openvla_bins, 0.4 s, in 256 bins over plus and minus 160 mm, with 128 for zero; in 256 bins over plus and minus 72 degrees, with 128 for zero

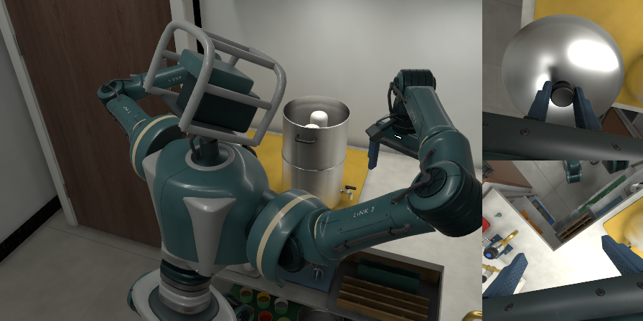R 332 30 978, 4 82 57, -67 -40 62, 110. L -78 -107 1443, 4 82 57, 93 19 -33, 31. Base. Camera 951, -4 -82 -57

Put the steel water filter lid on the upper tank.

128 128 128 128 128 128 255 128 80 93 128 127 127 46 128 128 128
